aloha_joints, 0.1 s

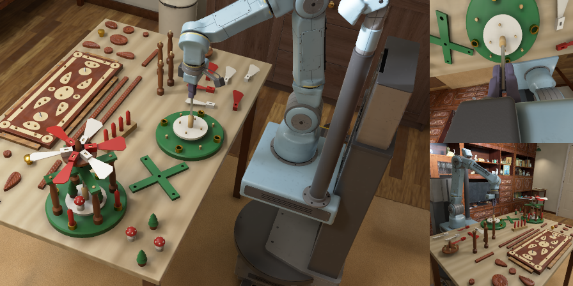R joints -6 4 23 116 -21 70 11, 386 171 185, 0 0 -100, 0 -100 0, 7. Torso joints 372. Base. Camera -42 1327 1163, 20 -69 -69, -93 -35 8
[-0.101, 0.077, 0.406, 2.021, -0.374, 1.230, 0.186, 0.09, 0.372, 0.000, 0.000, 0.000]

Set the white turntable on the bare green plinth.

[-0.103, 0.082, 0.406, 2.032, -0.371, 1.211, 0.195, 0.00, 0.372, 0.000, 0.000, 0.000]
